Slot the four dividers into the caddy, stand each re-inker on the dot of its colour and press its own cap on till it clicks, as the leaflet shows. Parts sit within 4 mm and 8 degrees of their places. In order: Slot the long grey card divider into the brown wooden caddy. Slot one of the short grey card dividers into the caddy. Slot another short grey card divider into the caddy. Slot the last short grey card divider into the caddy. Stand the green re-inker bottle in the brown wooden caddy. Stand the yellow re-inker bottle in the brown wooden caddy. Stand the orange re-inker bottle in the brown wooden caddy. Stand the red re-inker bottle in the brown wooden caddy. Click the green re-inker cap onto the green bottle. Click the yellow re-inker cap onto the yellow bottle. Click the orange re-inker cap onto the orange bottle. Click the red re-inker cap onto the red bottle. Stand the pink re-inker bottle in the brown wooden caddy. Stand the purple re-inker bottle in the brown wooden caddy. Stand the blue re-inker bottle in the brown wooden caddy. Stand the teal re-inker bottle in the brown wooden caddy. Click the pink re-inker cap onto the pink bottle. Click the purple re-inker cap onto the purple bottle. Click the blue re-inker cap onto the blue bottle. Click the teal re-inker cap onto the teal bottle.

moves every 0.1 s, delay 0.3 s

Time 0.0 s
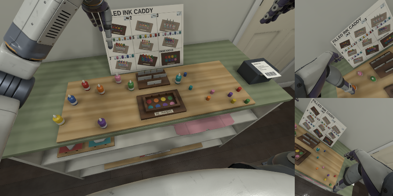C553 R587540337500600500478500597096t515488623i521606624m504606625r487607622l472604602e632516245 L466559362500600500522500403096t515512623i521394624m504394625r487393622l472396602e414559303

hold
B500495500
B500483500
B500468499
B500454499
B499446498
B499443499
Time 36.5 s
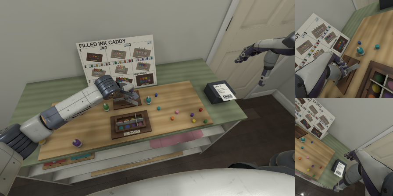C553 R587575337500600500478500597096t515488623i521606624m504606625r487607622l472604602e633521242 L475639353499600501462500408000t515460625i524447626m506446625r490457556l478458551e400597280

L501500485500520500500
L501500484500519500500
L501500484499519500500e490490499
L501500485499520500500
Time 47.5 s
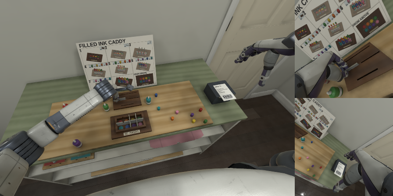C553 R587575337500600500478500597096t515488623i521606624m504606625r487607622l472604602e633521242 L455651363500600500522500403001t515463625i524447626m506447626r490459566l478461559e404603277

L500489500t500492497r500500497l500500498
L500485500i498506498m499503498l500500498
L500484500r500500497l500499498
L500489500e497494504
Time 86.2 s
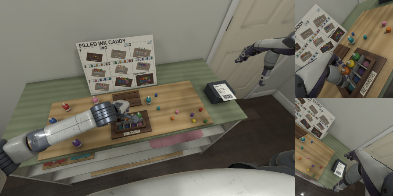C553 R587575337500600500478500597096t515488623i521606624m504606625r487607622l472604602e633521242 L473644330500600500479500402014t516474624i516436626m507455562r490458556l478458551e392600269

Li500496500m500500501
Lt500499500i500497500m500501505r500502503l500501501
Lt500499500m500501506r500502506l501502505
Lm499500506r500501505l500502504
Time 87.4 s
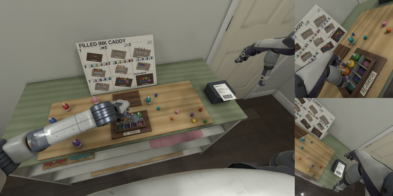C553 R587575337500600500478500597096t515488623i521606624m504606625r487607622l472604602e633521242 L473643330500600500479500402020t516477624i516429626m506456573r490460563l479461559e392600269

L459485509t500502500i500499500
L449497512
L445501513
L445501513
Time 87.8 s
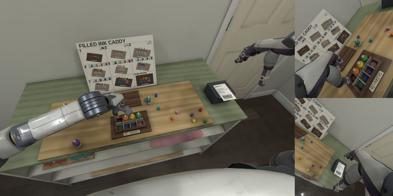C553 R587575337500600500478500597096t515488623i521606624m504606625r487607622l472604602e633521242 L465632332500600500479500402026t515481624i515425625m506457574r490460565l479461559e387593270

L446501512
L446502512
L445502513e483481479
L446502513
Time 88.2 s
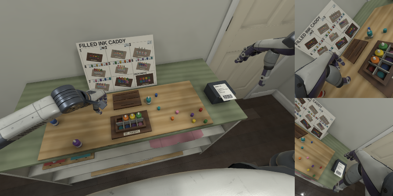C553 R587575337500600500478500597096t515488623i521606624m504606625r487607622l472604602e634521242 L444632337500600500479500402026t515482624i515425625m506457574r490460566l479461559e376586260

L446502512
L446502512
L446501512
L446502512
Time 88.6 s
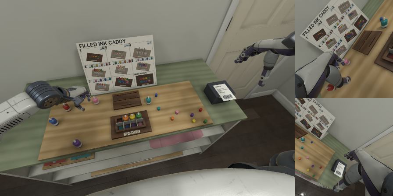C553 R587576337500600500478500597096t515488623i521606624m504606625r487607622l472604602e633521242 L422633342500600500479500402026t515482624i515425625m506457574r490460566l479461559e369580251

L447503512
L456506511500499500500
L470510507
L485511503
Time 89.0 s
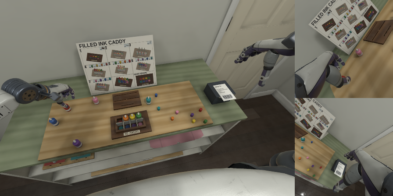C553 R587576337500600500478500597096t515488623i521606624m504606625r487607622l472604602e633521242 L400634346500600500479500402026t515482624i515425625m506457574r490460566l479461559e366576246

L494507501
L498503501
hold
L500501500
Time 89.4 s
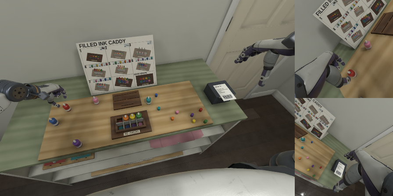C553 R587576337500600500478500597096t515488623i521606624m504606625r487607622l472604602e634521242 L389637349500600500480500402026t515482624i515425625m506457574r490460566l479461559e366576246

L500501500
hold
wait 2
L501510499
L501519498500501500500
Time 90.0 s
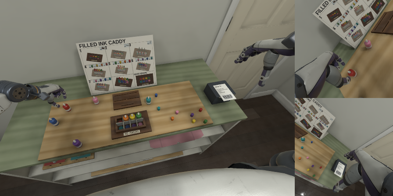C553 R587576337500600500478500597096t515488623i521606624m504606625r487607622l472604602e633521242 L389638349500600500480500402026t515482624i515425625m506457574r490460566l479461559e366576246

L501525498
L500523499e502505502
L499516499
hold
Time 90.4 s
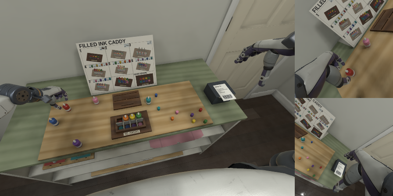C553 R587576337500600500478500597096t515488623i521606624m504606625r487607622l472604602e633521242 L389643348500600500479500402026t515482624i515425625m506457574r490460566l479461559e367578246

hold
Lt500494500i500504500
hold
Li500504500
Lt500496500i500504500
